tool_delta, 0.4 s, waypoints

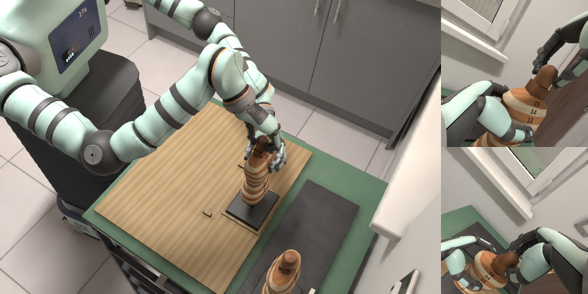R 85 679 487, 0 100 0, 83 0 -56, 20, tips 6 23 104, 22 56 105, 5 55 104. L 86 760 491, -48 21 -85, -87 0 49, 47, tips 13 -10 104, 20 -68 106, 6 -70 105. Base. Camera 983, 0 82 57, 100 1 0

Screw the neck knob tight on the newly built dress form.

R500500499500500499515t506491501i499506500m500507501 L498500501500499500486t497481497i499510499m499512498 B500500500
